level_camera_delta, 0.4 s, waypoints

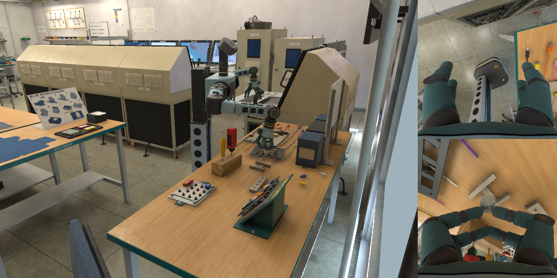R 283 602 1433, -20 98 -3, 21 1 -98, 11, tips 19 -13 108, 19 14 109, -19 6 108, -19 -4 108. L 361 506 2367, 0 100 0, 70 0 -71, 112, tips 19 66 131, 19 -66 131, -19 -66 131, -19 66 131. Base. Camera 703, 0 35 94, 100 1 0

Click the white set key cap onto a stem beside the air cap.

R379513397499541501489t500507495i500489492m500492494r500509493 L500500500 B500500500
